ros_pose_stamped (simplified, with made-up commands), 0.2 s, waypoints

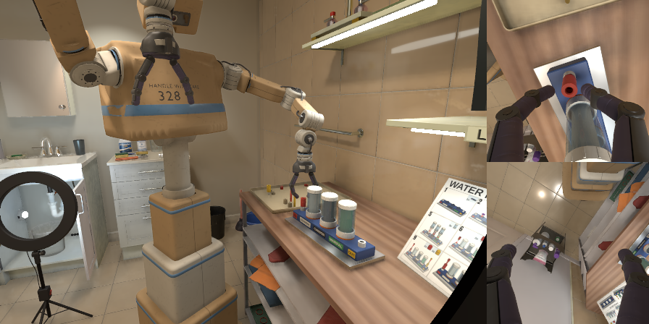R 293 -187 1301, 0 0 -100, 0 100 0, 126, tips 0 -74 146, 0 74 147. L 346 370 914, -1 -1 -100, 64 77 -1, 32, tips 0 25 146, 0 -24 146. Base. Camera 894 -524 1286, -69 69 -22, 71 70 -2
right_pose: {position: {x: 0.2934, y: -0.1866, z: 1.3007}, orientation: {x: -0.001, y: -1.000, z: 0.000, w: 0.001}}
right_gripper: {position: 0.1261}
right_thumb: {thumb_x: 0.0000, thumb_y: -0.0744, thumb_z: 0.1461}
right_index: {index_x: 0.0000, index_y: 0.0737, index_z: 0.1467}
left_pose: {position: {x: 0.3456, y: 0.3697, z: 0.9136}, orientation: {x: -0.339, y: -0.941, z: 0.006, w: 0.005}}
left_gripper: {position: 0.0324}
left_thumb: {thumb_x: 0.0000, thumb_y: 0.0247, thumb_z: 0.1457}
left_index: {index_x: 0.0000, index_y: -0.0244, index_z: 0.1461}
base: {forward: 0.0000, left: 0.0000, turn_left: 0.000}

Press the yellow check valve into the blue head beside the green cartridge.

right_pose: {position: {x: 0.2934, y: -0.1867, z: 1.3006}, orientation: {x: -0.001, y: -1.000, z: 0.000, w: 0.001}}
right_index: {index_x: 0.0000, index_y: 0.0736, index_z: 0.1468}
left_pose: {position: {x: 0.3212, y: 0.3819, z: 0.9291}, orientation: {x: -0.380, y: -0.925, z: 0.006, w: 0.005}}
left_gripper: {position: 0.0344}
left_thumb: {thumb_x: 0.0000, thumb_y: 0.0255, thumb_z: 0.1453}
left_index: {index_x: 0.0000, index_y: -0.0245, index_z: 0.1461}
base: {forward: -0.0001, left: 0.0000, turn_left: 0.000}
